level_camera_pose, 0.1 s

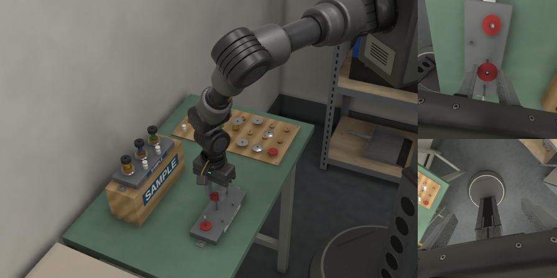R 556 647 1511, 0 100 0, 93 0 37, 110. L -36 1044 1005, 0 100 0, -83 0 56, 33. Base. Camera 1125, -3 64 77, 100 5 0
R639662628500600500593500537110 L491761501500600500417500556033 B500500500

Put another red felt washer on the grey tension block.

L491766501500600500417500556027
